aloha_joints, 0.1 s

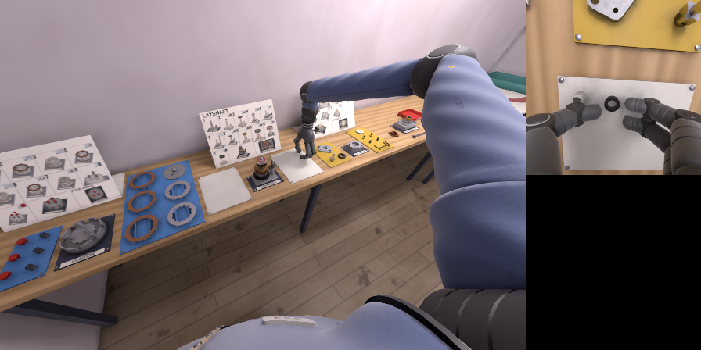R joints 103 35 -125 75 -68 18 -67, 901 -382 832, -4 -1 -100, -96 -28 4, 31, tips 0 -29 160, 15 25 160, -15 25 160. Torso joints 660. Camera 138 -20 1478, 70 -11 -71, -17 -99 0
[1.793, 0.619, -2.184, 1.311, -1.180, 0.308, -1.165, 0.21, 0.000, -0.029, 0.160, 0.015, 0.025, 0.160, -0.015, 0.025, 0.160, 0.660]

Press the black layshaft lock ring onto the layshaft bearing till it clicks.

[1.793, 0.619, -2.184, 1.310, -1.180, 0.308, -1.164, 0.23, 0.000, -0.029, 0.159, 0.015, 0.028, 0.160, -0.015, 0.028, 0.160, 0.660]
